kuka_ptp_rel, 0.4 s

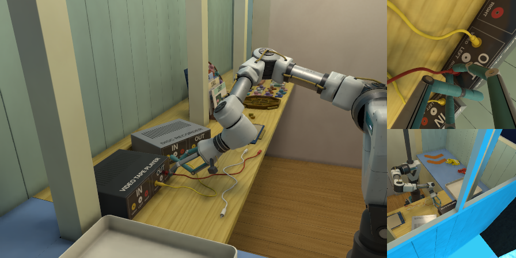R joints 112 16 -108 108 -132 75 -80, 649 58 39, 79 4 -61, 61 4 79, 35, tips 0 52 156, 8 4 200, -11 2 200. Torso joints 303. Camera 237 888 553, 35 -87 -36, -93 -36 -3

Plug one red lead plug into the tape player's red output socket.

PTP_REL {A1 -0.03, A2 0.00, A3 -0.02, A4 -0.08, A5 0.01, A6 -0.07, A7 -0.05}
GRIP(50.0)
SET_index({index_x 26.3, index_y 9.5, index_z 4.8})
SET_middle({middle_x -27.3, middle_y 9.9, middle_z 4.9})
